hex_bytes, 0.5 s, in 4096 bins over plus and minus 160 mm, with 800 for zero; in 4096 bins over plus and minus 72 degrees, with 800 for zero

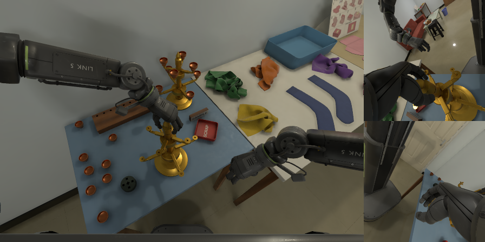R 181 548 166, 0 100 0, -97 0 -26, 20, tips 13 23 105, 20 56 105, 5 56 106, -8 34 55, -18 33 50. L -48 464 302, -1 100 0, -95 -1 30, 36, tips 13 -15 104, 20 -64 105, 5 -64 105, -8 -34 55, -18 -33 50. Base. Head 0 54. Camera 731, 0 81 58, 100 0 0

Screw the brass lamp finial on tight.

800800800800800800BE28008008008008008008008008008008008008008008008048048037FF8026F58E0800800800800800800800800800800800800800800800800800800800800
